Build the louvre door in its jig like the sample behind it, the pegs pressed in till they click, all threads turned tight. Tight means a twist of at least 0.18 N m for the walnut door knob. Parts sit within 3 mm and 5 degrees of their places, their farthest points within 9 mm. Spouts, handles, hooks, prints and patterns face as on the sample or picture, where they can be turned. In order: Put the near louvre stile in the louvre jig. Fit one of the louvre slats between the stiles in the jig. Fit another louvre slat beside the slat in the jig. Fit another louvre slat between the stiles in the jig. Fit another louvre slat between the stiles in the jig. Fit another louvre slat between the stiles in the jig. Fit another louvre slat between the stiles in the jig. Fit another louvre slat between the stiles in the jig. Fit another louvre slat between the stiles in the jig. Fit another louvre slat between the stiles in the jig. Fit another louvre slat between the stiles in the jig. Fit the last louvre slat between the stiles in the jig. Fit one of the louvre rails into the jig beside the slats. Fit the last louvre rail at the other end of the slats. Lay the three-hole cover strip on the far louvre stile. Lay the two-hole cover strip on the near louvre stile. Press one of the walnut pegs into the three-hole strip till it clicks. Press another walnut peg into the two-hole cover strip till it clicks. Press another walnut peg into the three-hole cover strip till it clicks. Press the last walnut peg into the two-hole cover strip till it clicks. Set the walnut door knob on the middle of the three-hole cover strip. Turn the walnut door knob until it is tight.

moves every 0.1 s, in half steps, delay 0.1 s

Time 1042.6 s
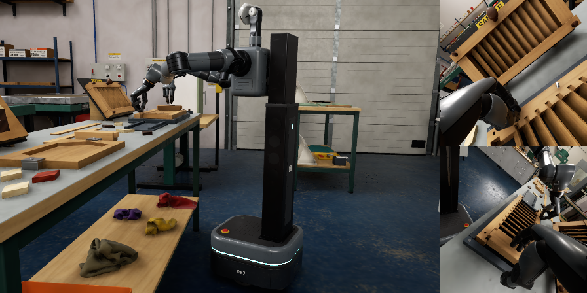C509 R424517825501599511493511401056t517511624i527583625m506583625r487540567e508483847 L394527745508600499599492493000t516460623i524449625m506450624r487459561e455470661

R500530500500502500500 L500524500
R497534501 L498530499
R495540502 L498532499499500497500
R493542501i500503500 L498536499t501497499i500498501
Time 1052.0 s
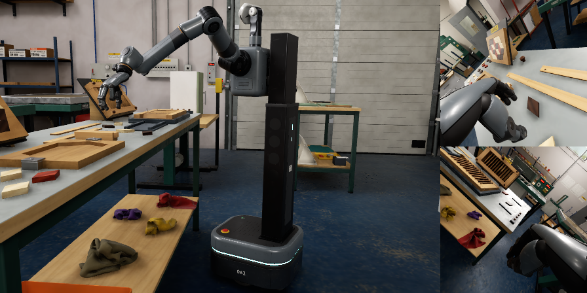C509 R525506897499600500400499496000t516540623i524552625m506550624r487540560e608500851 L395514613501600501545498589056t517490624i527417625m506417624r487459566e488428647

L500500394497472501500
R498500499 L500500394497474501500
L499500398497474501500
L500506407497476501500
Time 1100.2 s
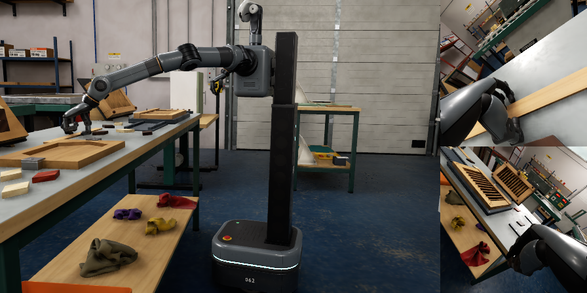C509 R493506873499600500403499476000t517541623i524552625m506550624r487541561e587497845 L365543600500600500599500513017t517477608i526432609m506456575r487460566e467465633

Lt500500499i500502499m500500499
Lt500497499i500503498m500500497r500500497
L500502500i500503499
L500498500t500496499i499504499m500500497r500500497
L500490500m500500497r500500497
L500484500t501496500i500505499m500500497r500500497
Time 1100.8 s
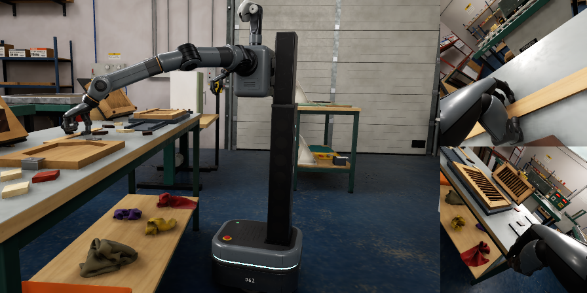C509 R493506873499600500403499476000t517541623i524552625m506550624r487541561e586497845 L365543600500600500599500513015t517476607i526433608m506456572r487460563e467465633

L500480500m500500497
L500474500m500500497r500500497
L500464500
L501448503t500496498m500500497r500499497e511466489
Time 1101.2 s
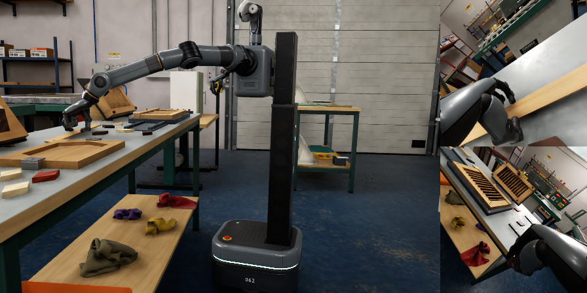C509 R493506873499600500403499476000t517541623i524552625m506550624r487541561e586497845 L365539600500600500599500513015t518476608i526434609m506456568r487460560e468462632

L503430503e516454487
L509430519
L521444543m500499498r500499499
L531462567
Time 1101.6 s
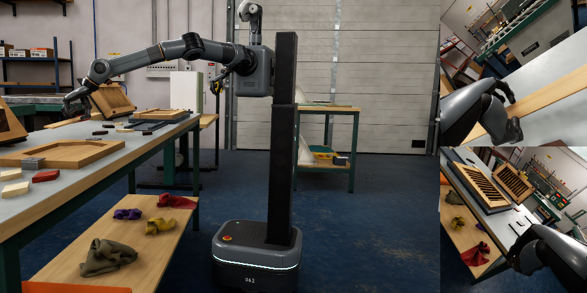C509 R493506873499600500403499476000t517541623i524552625m506550624r487541561e587497845 L366526602500600500599500513015t517476608i526434609m506456565r487459557e472454629

L540484586
L544496598
L544500603
L544500603
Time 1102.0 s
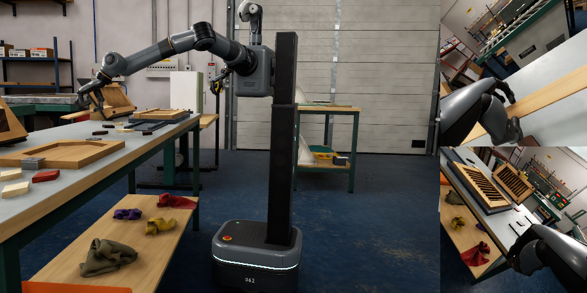C509 R493506873499600500403499476000t517541623i524552625m506550624r487541561e587497845 L374521619500600499599500513015t517476608i526434609m506455564r487458557e484445622

L545500601
L546500599
L545500601
L543498600
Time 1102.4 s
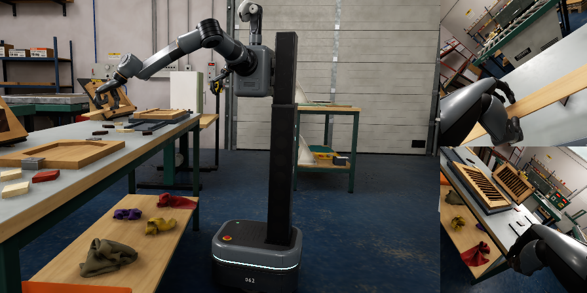C509 R493506873499600500403499476000t517541623i524552625m506550624r487541561e587497845 L384521641500600499599500513015t517476608i526434609m506455564r487458557e491443619

L543498600
L543498600
L544500598
L544500598e482500508
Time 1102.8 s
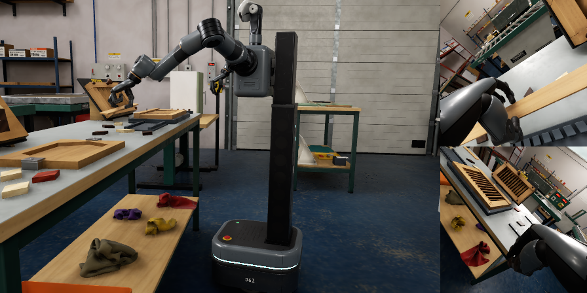C509 R493506873499600500403499476000t517541623i524552625m506550624r487541561e587497845 L393520662500600500599500513015t517476608i526434609m506455564r487458557e491443619

L544498598e472498515
L543498600
L544500598
L545500596
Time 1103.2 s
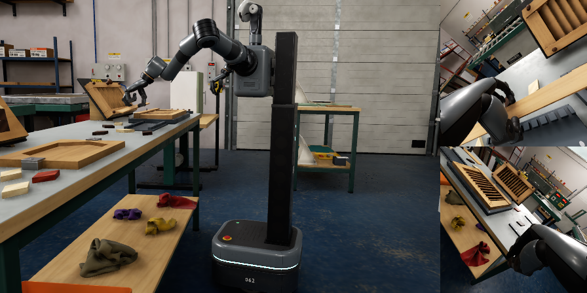C509 R493506873499600500403499476000t517541623i524552625m506550624r487541561e587497845 L403520684500600500599500513015t517476608i526434609m506455564r487458557e485443622

L546498599
L546498599
L543498600e440508547
L543500600e437504558
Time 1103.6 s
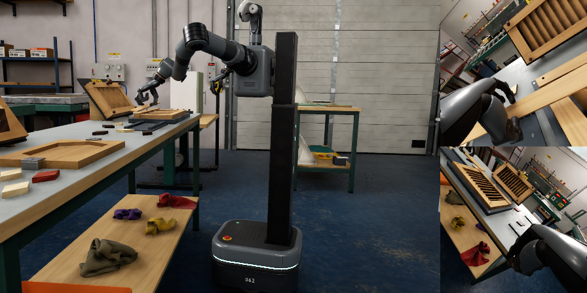C509 R493506873499600500403499476000t517541623i524552625m506550624r487541561e587497845 L413520705500600500599500513015t517476608i526434609m506455564r487458557e475446629

L544498598
L544498598
L546498599
L546500599
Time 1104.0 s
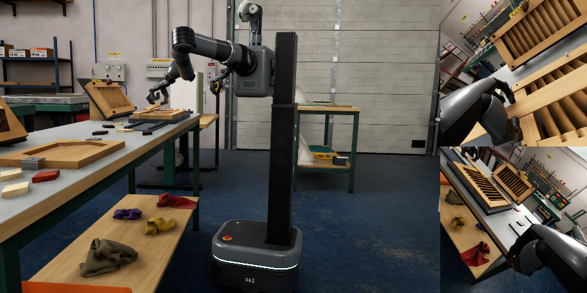C509 R493506873499600500403499476000t517541623i524552625m506550624r487541561e586497845 L422520727500600500599500513015t517476608i526434609m506455564r487458557e461448642

L544498598e453508593
L544498598e460504596
L542498597e469506602
L541500590
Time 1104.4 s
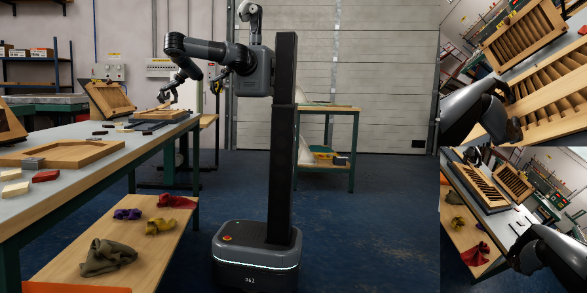C509 R493506873499600500403499476000t517541623i524552625m506550624r487541561e587497845 L432520749500600500599500513015t517476608i526434609m506455564r487458557e451450663

L535502577502502501500
L526514558
L515530537
L507538516
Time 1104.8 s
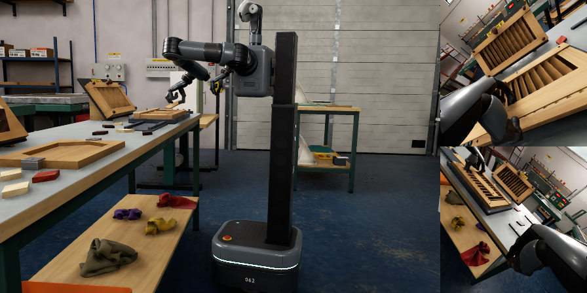C509 R493506873499600500403499476000t517541623i524552625m506550624r487541561e587497845 L439521766500600500599500512015t517476608i526434609m506455564r487458557e447453681

L503534503e499512508
L501522498
hold
hold
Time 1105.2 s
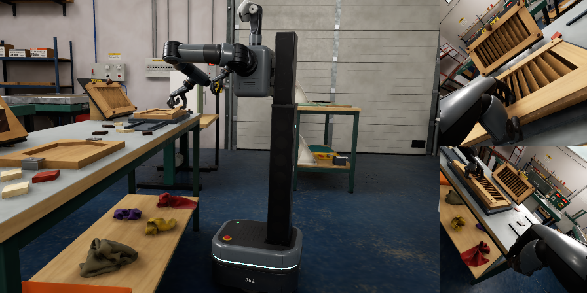C509 R493506873499600500403499476000t517541623i524552625m506550624r487541561e587497845 L440528768500600501599500512015t517476608i526434609m506455564r487458557e447457684

L500500500
hold
L500500500499500497500
L500502500496500494500
L500502500496500494500
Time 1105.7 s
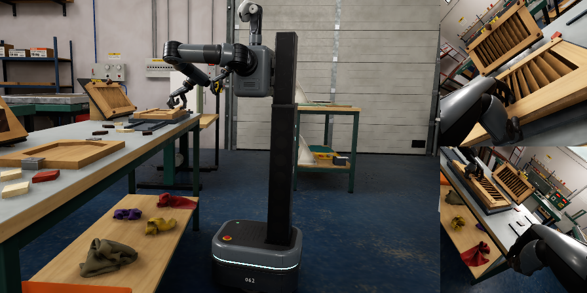C509 R493506873499600500403499476000t517541623i524552625m506550624r487541561e586497845 L440528768501600500599499512015t517476608i526434609m506455564r487458557e447457684

L499502502496500494500
L499502502494500493500
L499502502494500493500
L499502502496500494500
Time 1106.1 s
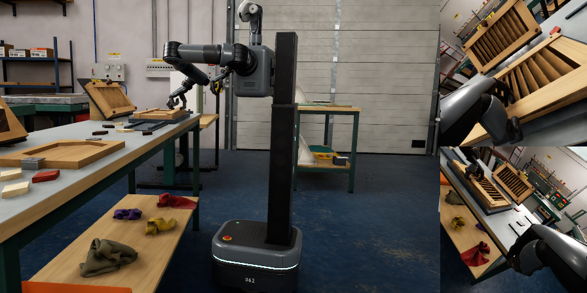C509 R493506873499600500403499476000t517541623i524552625m506550624r487541561e586497845 L440529768506600497599495512015t517476608i526434609m506455564r487458557e447457685

L500504500496500494500
L500502500498500495500
L498500499
hold
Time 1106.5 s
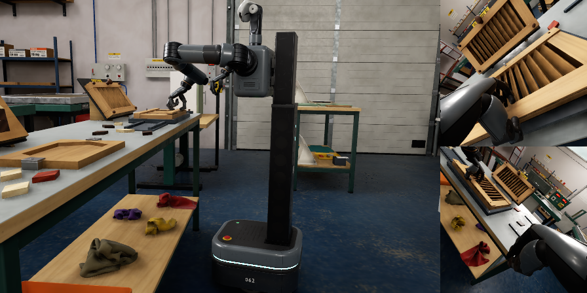C509 R493506873499600500403499476000t517541623i524552625m506550624r487541561e586497845 L441529768510599494599491512015t517476608i526434609m506455564r487458557e447457686

hold
hold
L500500500497500503500
L500502500496498505500
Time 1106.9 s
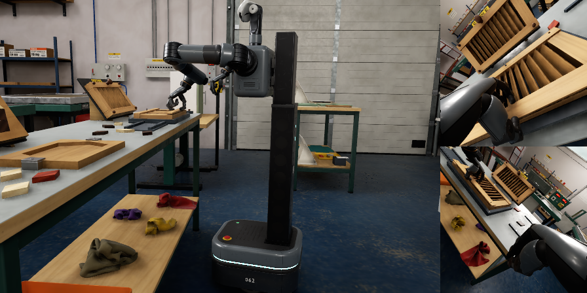C509 R493506873499600500403499476000t517541623i524552625m506550624r487541561e586497845 L440529768510599494599490512015t517476608i526434609m506455564r487458557e447457686

L500506500
L502508501499500502500
L503506499
hold
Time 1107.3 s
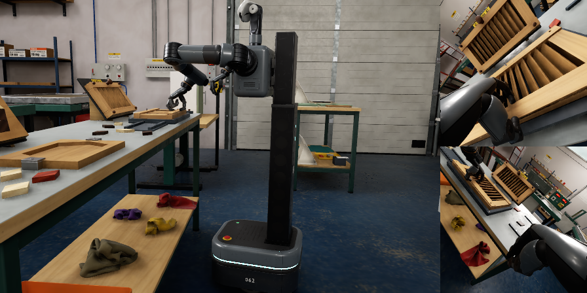C509 R493506873499600500403499476000t517541623i524552625m506550624r487541561e586497845 L440531768508599492599493513015t517476608i526434609m506455564r487458557e447458688

hold
hold
Rt501502500i500499500m500501500r500500501 Lt501498499i500502499
Rt500496500i500505500m500507500r500499503 Lt501500500i500501500
Rt500489501i501514501m500514501r500499505 Lt500501500i500499500
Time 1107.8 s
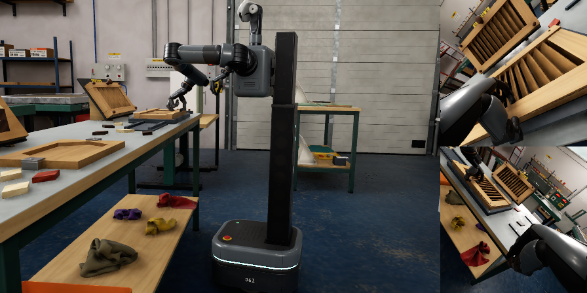C509 R493506873499600500403499476000t517541623i524553625m506550624r487541561e586497845 L440531768508599492599493513015t517476608i526433609m506455564r487458557e447458688

Rt500487501i501512500m500515501r500499505 Lt500502500i500498500
Ri501510500 Lt499503500i500497500
Rt500495500m500505500 Lt499504500i500497500
Lt500506500i501493500m500501505r500501504
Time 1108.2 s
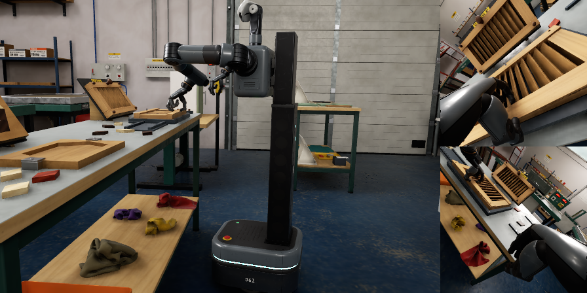C509 R493506873499600500403499476020t517529624i525565625m506565625r487540566e586497845 L440531768508599492599493513019t517478608i526431609m506455564r487458557e447458688

Lt500504500m500500506r500501505
Lm500500506r500501505
Lm500500506r500500506
R490502502500502500500 L500490500m500500505r500500505
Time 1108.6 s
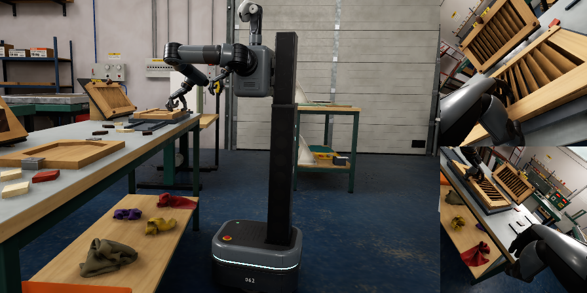C509 R493506873499600500403499476022t517528624i525566625m506566625r487540567e586497845 L440531768508599492599493513026t517483608i527425609m506455570r487459562e447458688

R472506510500506500500 L500474500m500501504
R449510518500510500500 L498456499
R425514525500514500500 L497446497e501468487
R409520532500518500500 L490448483500506500500e503466473
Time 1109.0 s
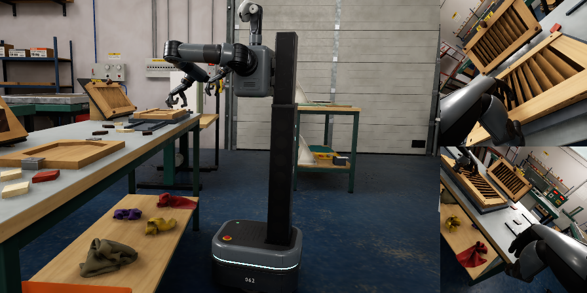C509 R485508876500600499402500481022t517528624i525566625m506566625r487540567e583496848 L440524768508599492599493513026t517483608i527425609m506456574r487459566e447456687

R401522535502520501500 L476460458500516500500e504470437
R399520534502520501500 L463472433502522501500
R397518533502520501500 L453482414502526501500
R403520531502520501500 L453490405502528501500
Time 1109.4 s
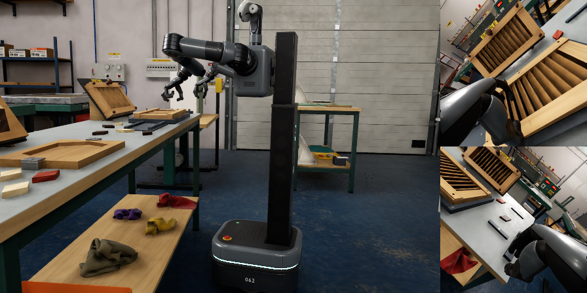C509 R464512884501600499400501495022t517528624i525566625m506566625r487540567e569490855 L434516758506600492600494501026t517483608i527425609m506457574r487459566e448449675

R412522531502518501500 L454492403502528501500
R432530524501514503500 L460492403502528501500e558482386
R458540513501508503500 L465490401502526501500
R481542505 L470490399502524501500
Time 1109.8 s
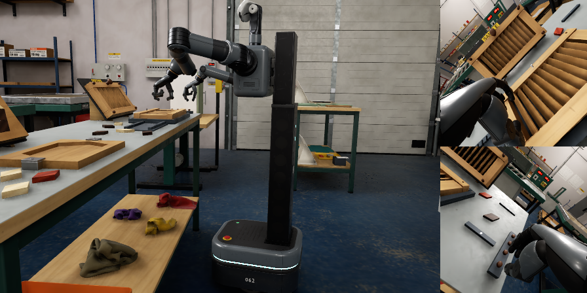C509 R447518889501600499400501506022t517528624i525566625m506566625r487540567e553489857 L424514737504600493598495479026t517483608i527425609m506457574r487459566e458447648

R495534502 L474490396502522501500
R500522500 L478490396502522501500
L481490395504522502500
L486492393502520501500
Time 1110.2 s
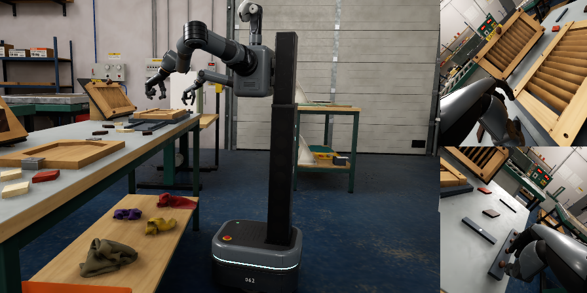C509 R446525890500600499400500507022t517528624i525566625m506566625r487540567e551492856 L419512714502600494593496462026t517483608i527425609m506457574r487459566e476444628

L492490393502518501500
L497490393503518499500
L502492395503518499500
L507492395502518501500
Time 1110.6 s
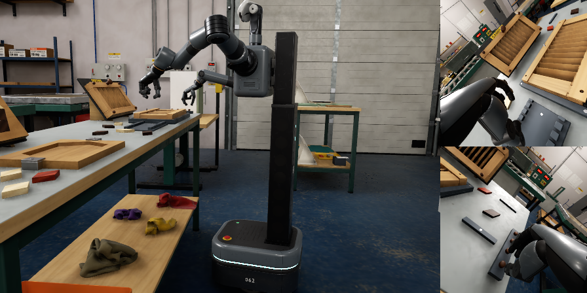C509 R446525890500600500400500507022t517528624i525566625m506566625r487540567e551492856 L417510691501600496586497450026t517483608i527425609m506457574r487459566e497440618

L511490394502516501500
R500500500 L516490394500516500500e570500492
L519492395501516498500e563508494
L523494401501518498500e556510495
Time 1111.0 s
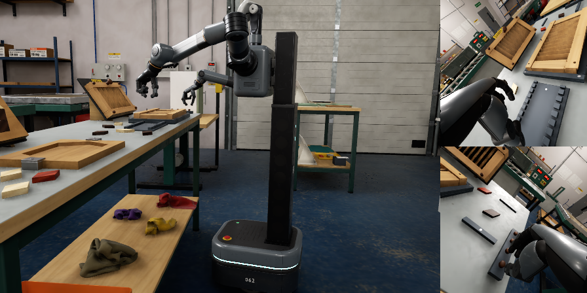C509 R446525890500600500400500507022t517528624i525566625m506566625r487540567e551492856 L420508668500600498580499440026t517483608i527425609m506457574r487459566e515438615

L526494407501516498500
L523494419501514498500
L521494433500512500500
L516496450500508500500
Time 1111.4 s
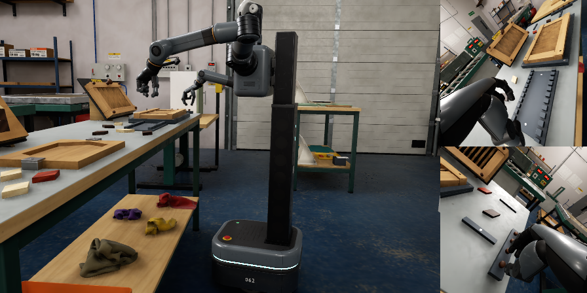C509 R446525890500600500400500507022t517528624i525566625m506566625r487540567e551492856 L425507649500600499573500431026t517483608i527425609m506457574r487459566e526440614

L510498465501506498500
L506498481
hold
L501500498
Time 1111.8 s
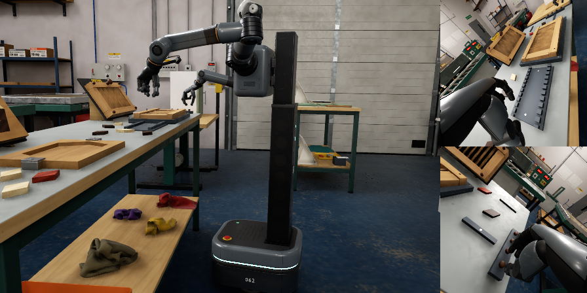C509 R446525890500600500400500507022t517528624i525566625m506566625r487540567e551492856 L427506642500600500570500429026t517483608i527425609m506457574r487459566e529441614

hold
hold
R503516499
R503532497
R503536497
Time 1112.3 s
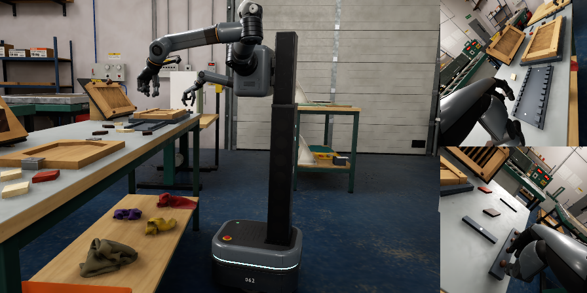C509 R446527889500600500400500507022t517528624i525566625m506566625r487540567e551493856 L427506642500600500570500429026t517483608i527425609m506457574r487459566e529441614

R503528499
R501522498
R501518498
R500512500
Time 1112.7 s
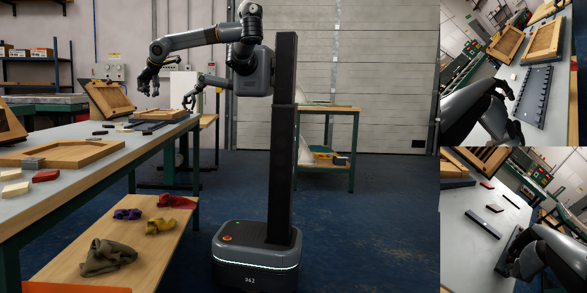C509 R447533889500600500400500507022t517528624i525566625m506566625r487540567e552495855 L427506642500600500570500429026t517483608i527425609m506457574r487459566e529441614

hold
hold
hold
R502502501500502500500t500506500i499494500m500495500
hold
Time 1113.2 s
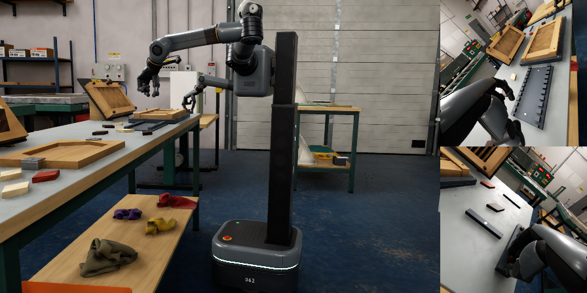C509 R447534889500600500400500507022t517528624i525566625m506566625r487540567e552495854 L428506642500600500570500429026t517483608i527425609m506457574r487459566e529441614

Rm500494500
Rt500506500i499494500m500494500
Rt500506500i499494500m500494500
Rt500502500i500498500m500494500
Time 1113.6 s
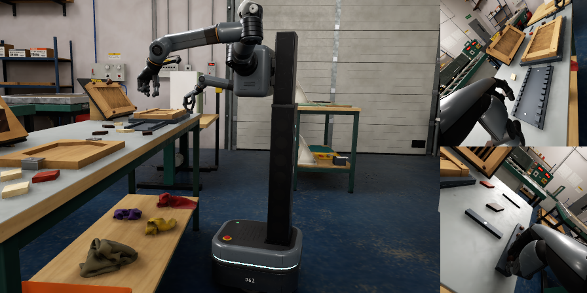C509 R447533889500600500400500508010t517532624i525560625m506559625r487540567e552495854 L428506642500600500570500429026t517483608i527425609m506457574r487459566e529441614

Rt500501499m500494499
Rt501506498i500495498m500499499
Rt501511497i499493498m500499498r500500499
R500502500t501515496i499491497m500498498r500500497
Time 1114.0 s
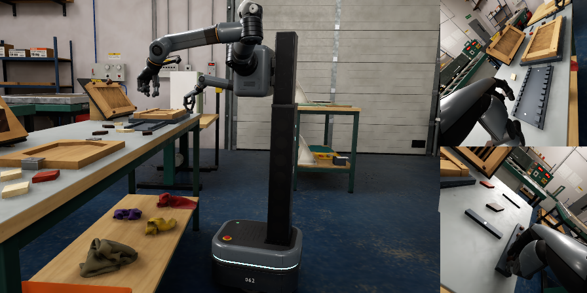C509 R447533889500600500400500508008t516533624i525559625m506555625r487540567e552495854 L427506642500600500570500429026t517483608i527425609m506457574r487459566e529441614

R500490500t502515496m500497498
R498478499i499491497r500500497
R497468501r500500497
R500466500t502512496i499490497r500500497
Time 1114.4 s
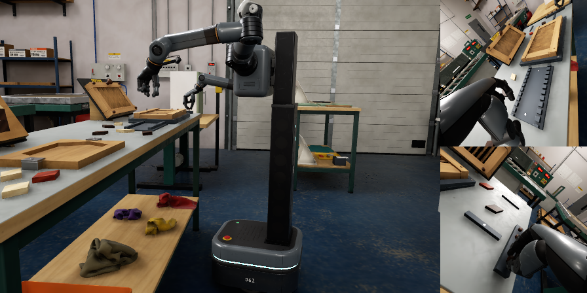C509 R447531889500600500400500508005t516535624i525559625m506555624r487540563e552495855 L427506642500600500570500429026t517483608i527425609m506457574r487459566e529441614

R500454500
R501442498r500500497
R498436490
R493440475
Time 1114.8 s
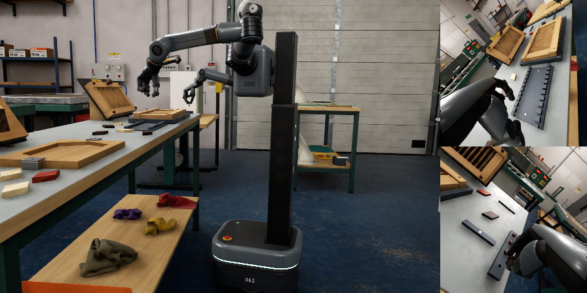C509 R447520889500600500400500508005t516535624i524558626m506555624r487540560e552491856 L427506642500600500570500429026t517483608i527425609m506457574r487459566e529441614

R482456449m500497499r500501498
R473478419
R467494402
R467498397r500501499
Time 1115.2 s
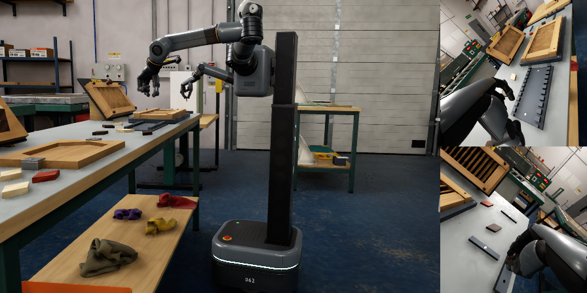C509 R442512876500600500400500508005t516535624i524558626m506555624r487541558e550489857 L427506642500600500570500429026t517483608i527425609m506457574r487459566e529441614

R465498397
R465500397
R467502397
R467502396500498500500
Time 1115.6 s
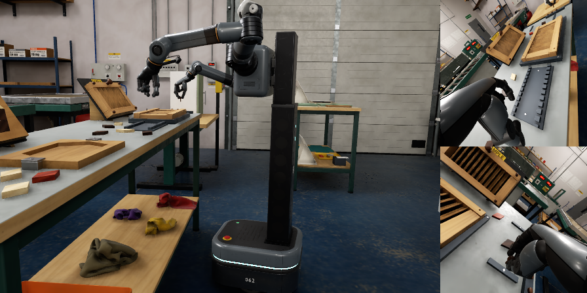C509 R435512853500600500400500508005t516535624i524558626m506555624r487542557e545492855 L427506642500600500570499429026t517483608i527425609m506457574r487459566e529441614

R466500395
R466500395
R466500395
R467500397
